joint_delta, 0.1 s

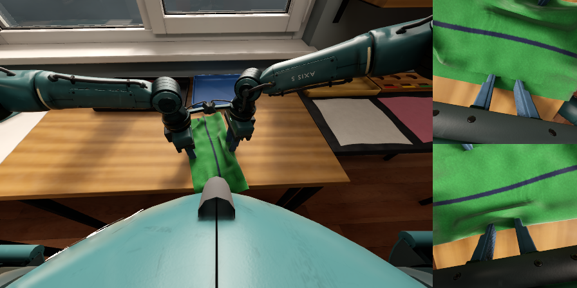R joints 106 21 -121 99 -72 56 -35, 435 -47 17, -4 15 -99, 97 23 -1, 32. L joints 91 35 -103 111 87 -70 0, 406 79 18, 2 -14 -99, -97 -23 1, 32. Torso joints 311. Base. Head 0 52. Camera 105 0 432, 62 0 -78, 0 -100 0

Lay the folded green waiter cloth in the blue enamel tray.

R500499500500500500502500
